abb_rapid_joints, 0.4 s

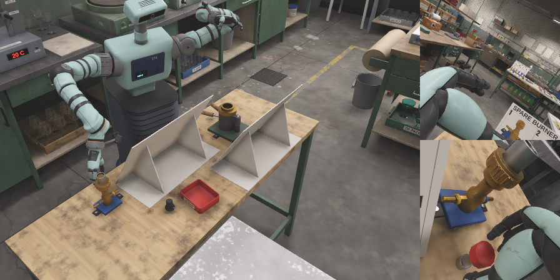R joints 116 76 -122 75 -115 60 -122, 648 -480 54, 0 0 -100, 73 -68 0, 34, tips 13 8 105, 13 72 106, 5 37 63. L joints 20 101 50 142 -151 106 -64, 421 296 391, 88 -43 -20, -45 -89 -6, 81, tips 13 10 103, 18 -89 104, 3 -89 105. Torso joints 163. Base. Camera 1689 -683 1000, -65 44 -62, 57 82 0
T_ROB_R: MoveAbsJ [116.3,76.0,-122.0,75.0,-114.6,59.6,-122.2], vmax, fine, tool0;
T_ROB_R: g_MoveTo 34.0;
T_ROB_R: Set_thumb [12.9,7.5,104.5];
T_ROB_R: Set_index [13.0,71.7,105.7];
T_ROB_R: Set_middle [5.4,36.6,62.7];
T_ROB_L: MoveAbsJ [20.3,100.7,49.6,142.4,-151.4,105.7,-64.3], vmax, fine, tool0;
T_ROB_L: g_MoveTo 80.6;
T_ROB_L: Set_thumb [12.7,10.3,103.3];
T_ROB_L: Set_index [17.8,-89.0,104.3];
T_ROB_L: Set_middle [3.4,-89.5,105.3];
Set_torso [163.5];
Set_base [0.0,0.0,0.0];

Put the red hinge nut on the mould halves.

T_ROB_R: g_MoveTo 23.3;
T_ROB_R: Set_thumb [12.9,15.3,104.6];
T_ROB_R: Set_index [13.1,63.4,105.7];
T_ROB_R: Set_middle [5.1,36.6,62.6];
Set_base [0.0,0.2,0.0];
